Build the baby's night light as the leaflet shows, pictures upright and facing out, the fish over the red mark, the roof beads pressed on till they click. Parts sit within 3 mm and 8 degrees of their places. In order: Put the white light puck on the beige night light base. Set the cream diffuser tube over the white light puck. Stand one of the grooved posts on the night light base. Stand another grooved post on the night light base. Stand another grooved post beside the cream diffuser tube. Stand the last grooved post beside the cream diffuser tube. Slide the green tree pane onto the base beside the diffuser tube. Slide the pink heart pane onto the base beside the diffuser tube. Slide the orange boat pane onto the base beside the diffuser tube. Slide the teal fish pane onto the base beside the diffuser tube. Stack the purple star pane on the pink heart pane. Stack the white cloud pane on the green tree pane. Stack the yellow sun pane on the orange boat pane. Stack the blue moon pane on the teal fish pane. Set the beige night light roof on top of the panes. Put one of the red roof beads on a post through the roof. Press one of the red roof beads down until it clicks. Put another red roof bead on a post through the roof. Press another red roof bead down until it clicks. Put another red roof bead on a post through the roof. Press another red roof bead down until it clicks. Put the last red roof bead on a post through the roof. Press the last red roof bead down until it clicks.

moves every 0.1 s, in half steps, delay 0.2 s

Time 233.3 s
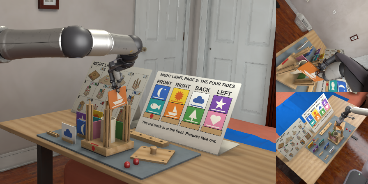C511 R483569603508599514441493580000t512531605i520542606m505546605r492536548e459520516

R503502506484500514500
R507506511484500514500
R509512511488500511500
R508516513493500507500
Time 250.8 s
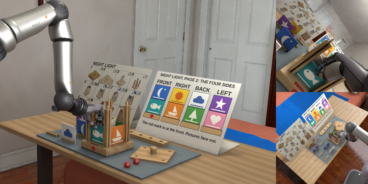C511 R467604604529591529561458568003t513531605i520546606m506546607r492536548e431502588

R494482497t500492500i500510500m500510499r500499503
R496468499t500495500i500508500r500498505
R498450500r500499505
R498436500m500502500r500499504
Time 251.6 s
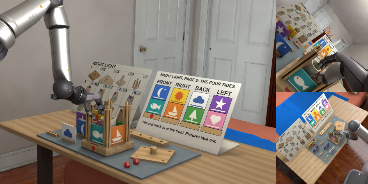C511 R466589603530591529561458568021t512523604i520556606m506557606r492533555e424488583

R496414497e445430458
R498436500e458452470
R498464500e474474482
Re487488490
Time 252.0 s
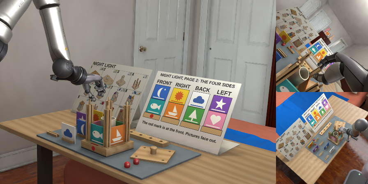C511 R466575603530591530560458568021t512523604i520556606m506557606r492534555e417476576

R498494500
hold
hold
hold
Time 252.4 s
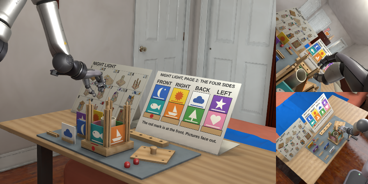C511 R466571603530591529561458568021t512523604i520556606m506557606r492534555e413473574

B504501500
B516505500
B531510501
B542513501
B544514501
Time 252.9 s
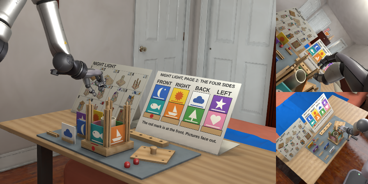C511 R466571604530591530561458568021t512523604i520556606m506557606r492534555e414473576

B537512501
B522507501
hold
hold
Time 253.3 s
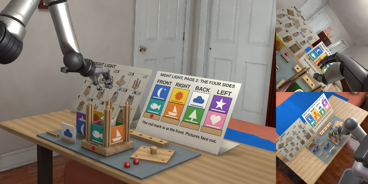C511 R472572626529591529560459568021t512523604i520556606m506557606r492534555e419473596

hold
hold
hold
hold
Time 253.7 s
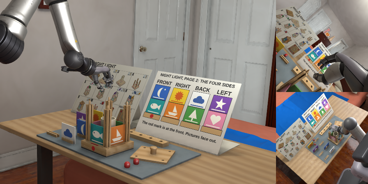C511 R472571624530591530560458568021t512523604i520556606m506557606r492534555e419473596

hold
hold
R496500501500500502500
R488510514499496508500
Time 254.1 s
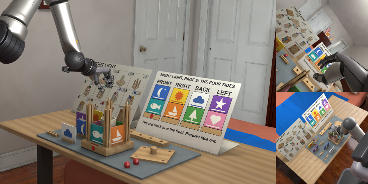C511 R472571625529591529560458568021t512523604i520556606m506557606r492534555e419473596

R469524534497490522500e503506505
R446542555493482537500e505510511
R421558574487476551500e506514515
R399568585478474560500e510516516
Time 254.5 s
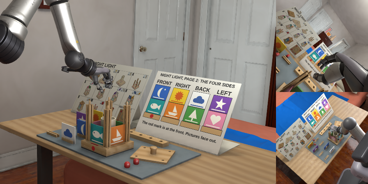C511 R469574628522593529561463570021t512523604i520556606m506557606r492534555e420474596

R389570586468474560500e514520516
R390564584458476553500e516522516
R402552579452482538500e518524519
R424536580455490518500e518524517
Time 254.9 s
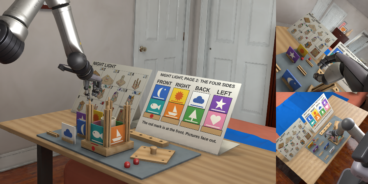C511 R452585641487598517557493582021t512523604i520556606m506557606r492534555e421477599

R452518586462500499500e516526518
R479498594474508482500e514526516
R498478601487516474500e512524516
R514460603503520466500e510520514
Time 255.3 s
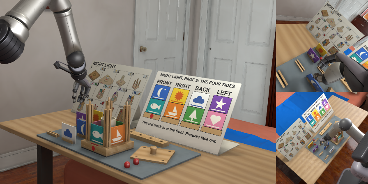C511 R440591653477597492552519583021t512523604i520556606m506557606r492534555e424481602

R521450600513522465500e506516513
R519450583518520470500e503512510
R514460560517516480500e501508508
R507474535512510487500e499506504
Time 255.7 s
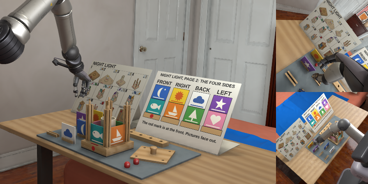C511 R442586670493600493563510577021t512523604i520556606m506557606r492534555e426484604

hold
hold
hold
hold
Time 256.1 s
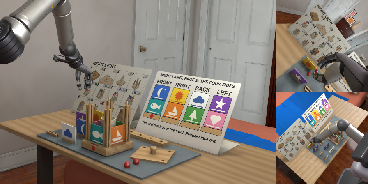C511 R444582676500600500568500573021t512523604i520556606m506557606r492534555e426485605

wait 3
R498498498
hold
R498498498
hold
hold
R498514498
R498534498
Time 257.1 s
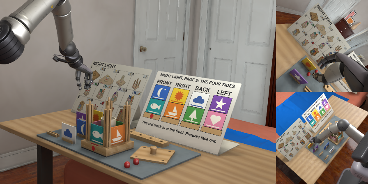C511 R444582676500600500568500573021t512523604i520556606m506557606r492534555e426485605

R498564498
R498588500
R498600500
R498598500
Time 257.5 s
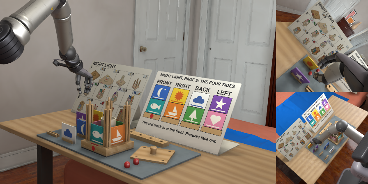C511 R444590675500600500568500573021t512523604i520556606m506557606r492534555e425490609

R496582499
R498560500
R498534500
hold
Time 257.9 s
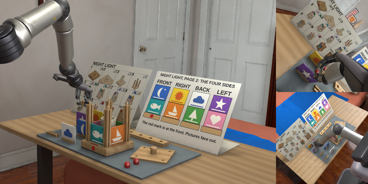C511 R444605676500600500568500573021t512523604i520556606m506557606r492534555e428500614

hold
hold
hold
R498508500t500505500i500494500m500494500
R498520500
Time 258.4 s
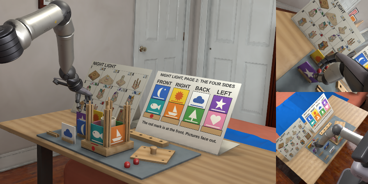C511 R444607676500600500568500573021t512523604i520556606m506557606r492534555e428502614

R498526500t500505500i500493500m500494500
R498526500t500505500i500493499m500494499
Rt500504500i500493499m500494499
Rt500505500i500494500m500494500
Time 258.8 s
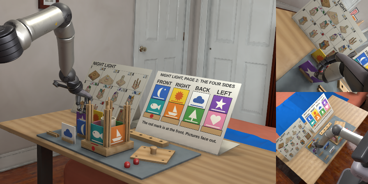C511 R444610676500600500568500573009t513528605i520550606m506550606r492534555e429504615

Rt500505500i500496500m500495500
Rt500503499i499499499m499500499
Rt501507497i498497498m499499498r500500498
hold
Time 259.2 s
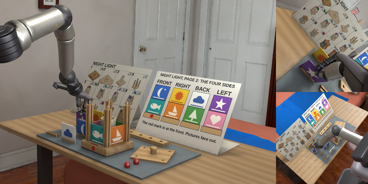C511 R444611676500600500568500573001t512531605i521544606m506545606r492534555e429506615

Rt501508498i499495499m500496499r500500497
Ri499495498
Rr500500498
Rr500500498
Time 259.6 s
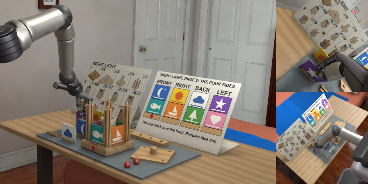C511 R444611676500600500568500573000t512532605i520544606m505545605r492534552e429506615

R498490500
R498474500r500500498
R499452496500502500500
R501434490500506500500
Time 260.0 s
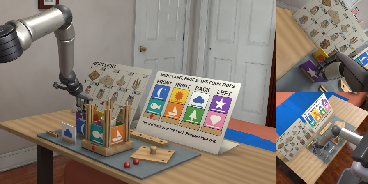C511 R444611676500600500568500573000t512532605i520544605m505545605r492534551e429506615

R507424477500518500500r500501499
R516424456500534500500
R525424435500552500500
R532422416498568500500
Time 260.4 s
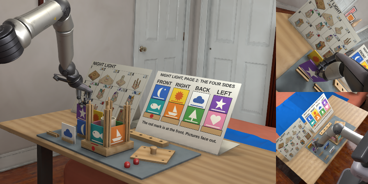C511 R445599673500600500574500567000t512532605i520544605m505545605r492534549e427495611

R538418402498580500500i499496499r500501499
R540414397498586500500
R541414393500586500500
R541414393500586500500e509444433
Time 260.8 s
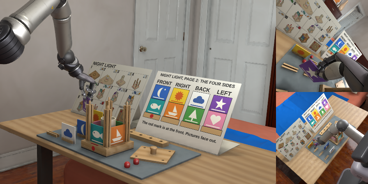C511 R451586658500600500595500532000t513532605i520545606m505545605r492535548e426484603

R541414393498586500500
R541414395498588502500
R541416395498588502500
R540416397498586500500e507466432
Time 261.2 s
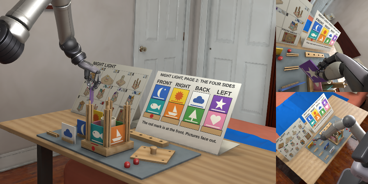C511 R459572641500600500599500484000t513532605i520545606m505545605r492536548e427474592

R535430404498578500500e508474441
R532450418498568500500e510484455
R525480439498552500500
R513510465
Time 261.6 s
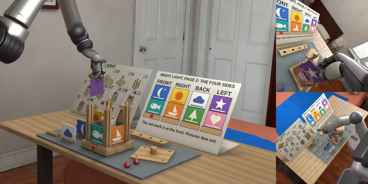C511 R464561627500600500585500447000t513532605i520545606m505545605r492536548e428470584

R504524486
hold
Rt500507497
hold
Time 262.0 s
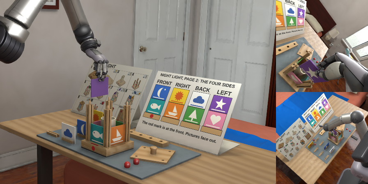C511 R467562621500600500574500433000t513532605i520545606m505545605r492536548e429470582

hold
hold
hold
hold
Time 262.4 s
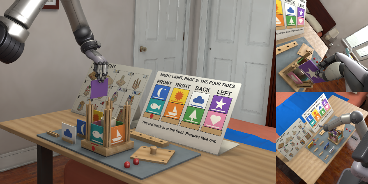C511 R467563621500600499574500433000t512532604i520544606m505545605r492536548e429470583

R498498502
hold
hold
R498498502
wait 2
R492512497506504487500
R489524492511508475500
R487530492514508472500
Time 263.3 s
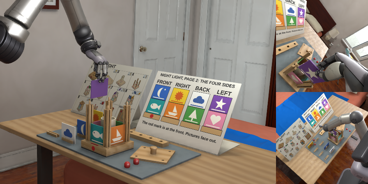C511 R467563621500600499574500433000t512532604i520544606m505545605r492536548e429471583

R487526492513504478500
R489518492506502489500
R489508490498500500500e502502502
R493502493491500509500e517506496
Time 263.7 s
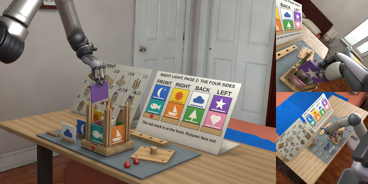C511 R466568620514599507571495430000t512532604i520544606m505545605r492536548e423470588

R498500500486500514500e525512497
R503504505484500516500
R507508509484500514500
R509514511488500511500
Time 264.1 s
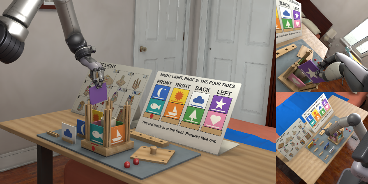C511 R465569619510599502571494430000t512532604i520544606m505545605r492536548e426471588

R508516513
R505512509
Rt501506498m499496497
hold
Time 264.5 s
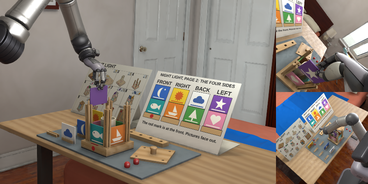C511 R466571621504600495571494430000t512532604i520544606m505545605r492536548e429474590

hold
hold
hold
R500514500504498499500
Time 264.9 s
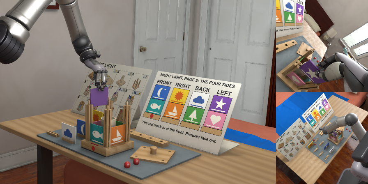C511 R467572621504600495572494430000t512531604i520544606m505544604r492536548e429475591

R500532500506498497500m500497499
R500550500e511522522
R498558500e514530528
R498556500
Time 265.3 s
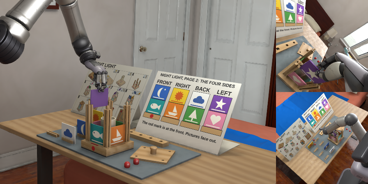C511 R467575621505600498572495431000t512531604i520544606m505545605r492536548e430476593

R498550500500498500500
R498538500
R498526500
R498514500
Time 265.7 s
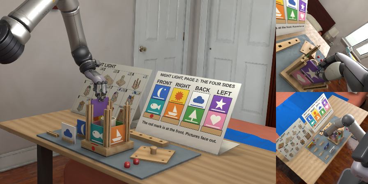C511 R467584621505600498572495431000t512531604i520544606m505545605r492536548e431481597

hold
hold
hold
Rt500505499m500498499
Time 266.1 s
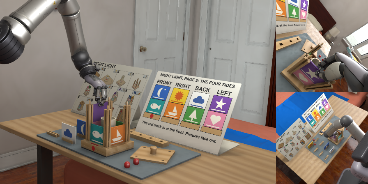C511 R467587621505600498573495431000t512531604i520544606m505545605r492536548e432482598

R496496499t500502500i500499500m500499500
R496494499t500499500i500501500m500501500
R498490500t500498500i500502500m500502500
R498480500t500497500i500504500m500504500
R498470500t500496500i500505500m500505500
R498456500t501493500i500510500m500509500r500499503
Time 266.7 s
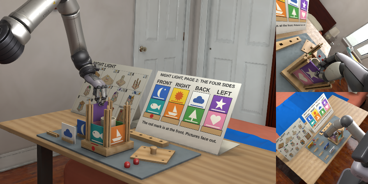C511 R467585621505600498573495431005t512529605i520546606m505547605r492536548e431482598

R498446500t501495500r500499505e494472469
R498446500e496472467
R498456500r500499504
R498472500r500499503
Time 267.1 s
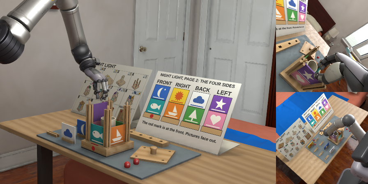C511 R467578621505600498573495431020t513523605i520556606m505555605r492534552e430477593

Rm501500500
hold
hold
hold
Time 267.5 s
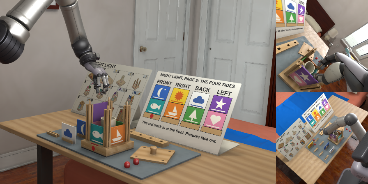C511 R467574621505600498573495431021t513523605i520556606m506556605r492533555e430476591

B498498505
B494493518
B488487536
B483481551
B480477560
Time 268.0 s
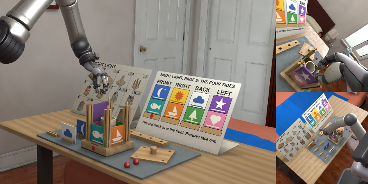C511 R466574623505600498575495434021t513523605i520556606m506556605r492533555e429476592

B480476562
B482479556
R498500502 B487484543
B492491525
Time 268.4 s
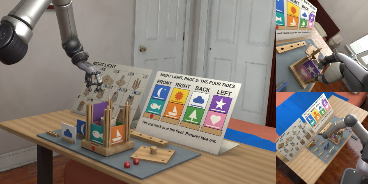C511 R458574629505600499585495448021t513523605i520556606m506556605r492533555e427476592

hold
hold
hold
hold
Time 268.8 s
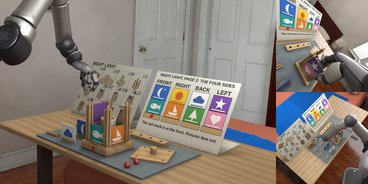C511 R455574631505600500588495453021t513523605i520556606m506556605r492533555e426476593

hold
hold
hold
hold
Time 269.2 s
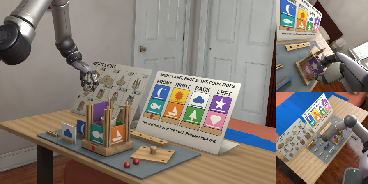C511 R455574631505600500588495453021t513523605i520556606m506556605r492533555e427476593

R498490500500488500500
R496482499500476500500
R494474497500458502500
R488478496500444502500e498470457
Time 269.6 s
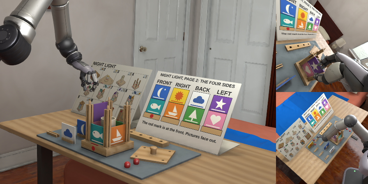C511 R455574632505600500589495454021t513523605i520556606m506556605r492533555e426475593

R480496495500432502500e497474463
R473524494500428502500e493486481
R460562495498422502500e484502514
R450592493497418504500e482522542
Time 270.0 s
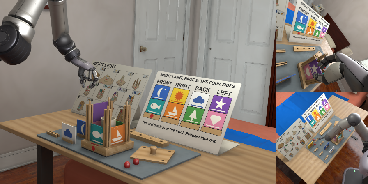C511 R453572631504600501599496486021t513523605i520556606m506556605r492533555e425470586

R441614490495414503500e504544559
R437622487495414505500e557570554
R437620487497416506500e604592538
R443608492499422506500e626606521
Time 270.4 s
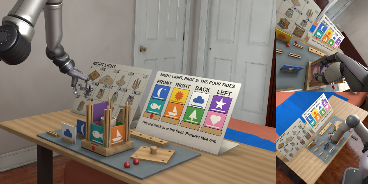C511 R447584630503600501597497526021t513523605i520556606m506556605r492533555e424473591

R454586496501438504500e612600507
R468560498502456502500e585580498
R482534500502474500500e551550495
Re525526495
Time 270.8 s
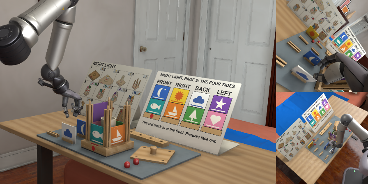C511 R437604628500600499574501568021t513523605i520556606m506556605r492533555e443492597

R496504499
hold
hold
R498510500t500505500i500495500m500496500e508514501
